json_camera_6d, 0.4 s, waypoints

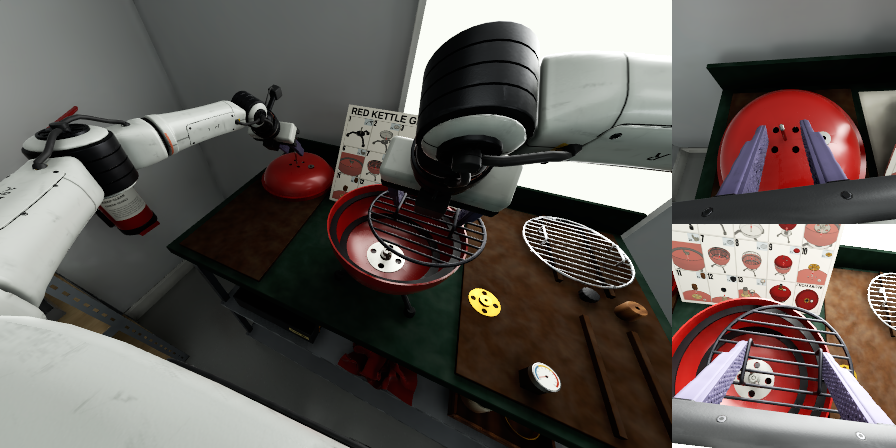R 159 -28 384, 28 18 94, 88 34 -33, 94. L -143 -249 758, 20 3 98, 95 22 -20, 43. Base. Camera 501, 0 -70 -72
{"right": {"position": [0.159, -0.028, 0.384], "rotation": [0.378, -0.924, 0.065, 0.881, 0.337, -0.332], "gripper": 0.094}, "left": {"position": [-0.143, -0.249, 0.758], "rotation": [0.219, -0.976, -0.015, 0.955, 0.218, -0.204], "gripper": 0.043}, "base": [0.000, 0.000, 0.000]}

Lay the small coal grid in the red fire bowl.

{"right": {"position": [0.118, -0.004, 0.434], "rotation": [0.381, -0.922, 0.063, 0.879, 0.341, -0.333], "gripper": 0.082}, "left": {"position": [-0.143, -0.249, 0.757], "rotation": [0.219, -0.976, -0.015, 0.954, 0.218, -0.205], "gripper": 0.043}, "base": [0.000, 0.000, 0.000]}
